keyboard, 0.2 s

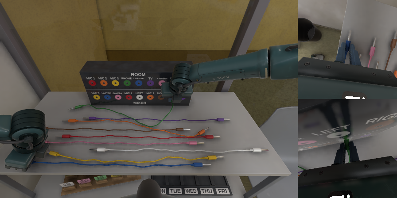R 105 419 479, 1 88 48, 100 -1 0, 13. L -383 453 215, -48 88 0, 0 0 100, 13. Base. Head 0 41. Camera 1282, 0 66 75, 100 0 0

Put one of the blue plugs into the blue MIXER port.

R> x12 L> x13
